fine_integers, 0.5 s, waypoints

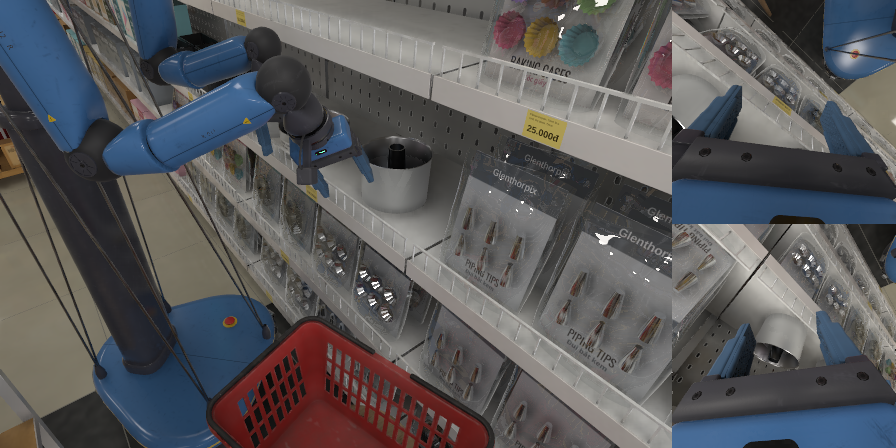R 524 -102 1001, 31 38 -87, -92 -12 -38, 73. L 351 116 940, 14 -9 -99, -95 27 -16, 94. Camera 629 -747 1390, -15 79 -59, 98 17 -3
52396,-10153,100067,-20299,16697,69,7300,35110,11559,93957,-18442,24577,-2506,9400

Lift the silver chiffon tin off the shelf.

49799,344,100836,-12315,20284,1536,7300,34285,12682,94309,-18142,24029,-3213,9400
